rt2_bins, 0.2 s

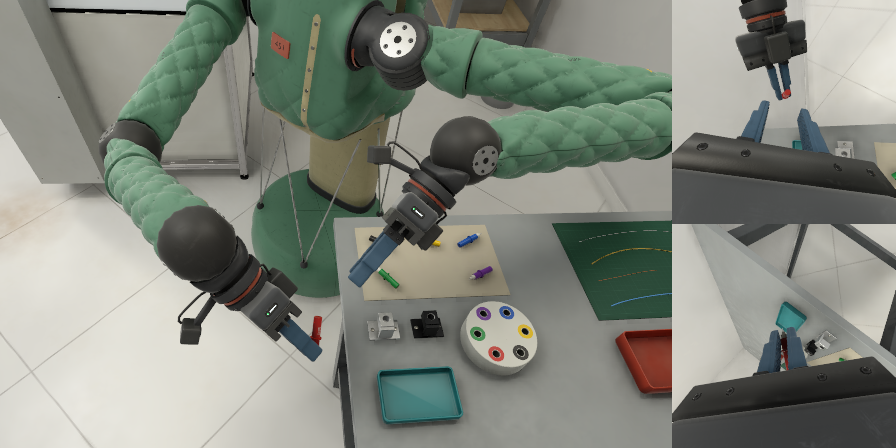R 718 486 145, -14 69 -71, -25 -72 -65, 10. L 621 496 223, 79 -18 -58, -61 -29 -74, 41. Camera 923 632 725, -54 -32 -78, -58 81 7

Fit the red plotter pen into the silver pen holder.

0 132 127 129 127 132 122 255 136 127 122 129 127 128 160
